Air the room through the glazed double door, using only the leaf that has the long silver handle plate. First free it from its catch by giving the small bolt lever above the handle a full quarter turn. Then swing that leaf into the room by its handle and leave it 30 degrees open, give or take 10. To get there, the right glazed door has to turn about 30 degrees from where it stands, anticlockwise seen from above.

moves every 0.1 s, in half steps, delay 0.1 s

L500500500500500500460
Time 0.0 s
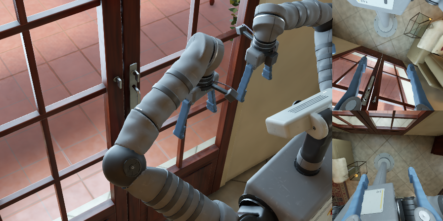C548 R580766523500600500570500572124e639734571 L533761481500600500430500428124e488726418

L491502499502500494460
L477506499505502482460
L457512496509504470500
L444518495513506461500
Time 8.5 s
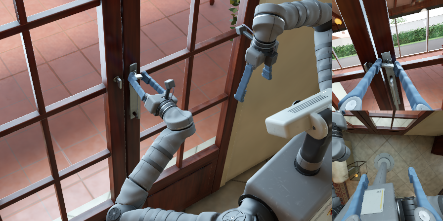C548 R580766523500600500570500572124e639734571 L489790558444501583581522554037e486826439

L503498499533498455500
L503498499518498476500
hold
L502498501
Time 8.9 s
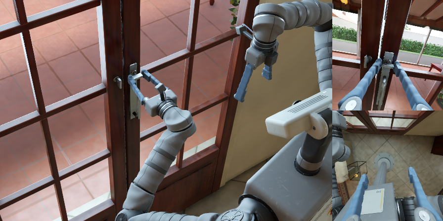C548 R580766523500600500570500572124e639734571 L489790558444500583583499556037e490831440

hold
hold
L502498501502500497515
hold
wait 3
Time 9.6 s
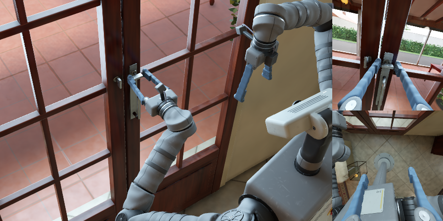C548 R580766523500600500570500572124e639734571 L489789558444500583583497556052e490831441

hold
L508502488502502501500
L523504467503506502500
L531518451507512504500
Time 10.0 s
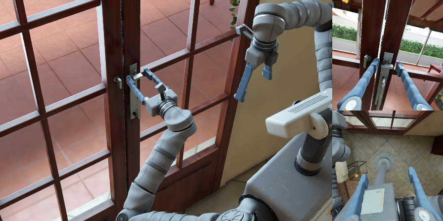C548 R580766523500600500570500572124e639734571 L489789557444500583583497556052e490831441

L532540447511518505500
L521572456515524507475
L509602470515526507500
L499624483515528510500
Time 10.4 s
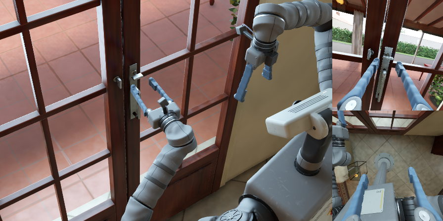C548 R580766523500600500570500572124e639734571 L494794550451494587587496548052e488835428

L493634488515528510500
L491634492515528510500
L493628496514530509500
L492604512514530509500
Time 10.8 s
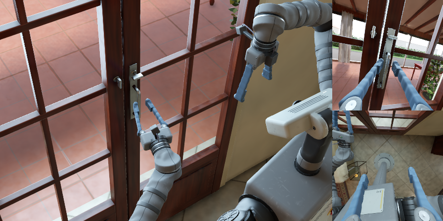C548 R580766523500600500570500572124e639734571 L493818547467483593594497533027e491843406

L492570535512528510500
L492536554511524509500e531532534
L493512560
L492500550
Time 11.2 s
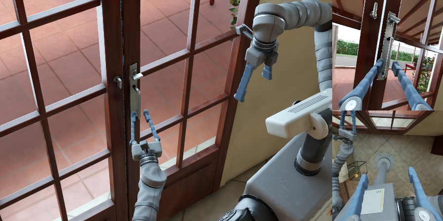C548 R580766523500600500570500572124e639734571 L492828551481475595598499519027e497849406

L497496531
L499496513
hold
L500500500498500499479
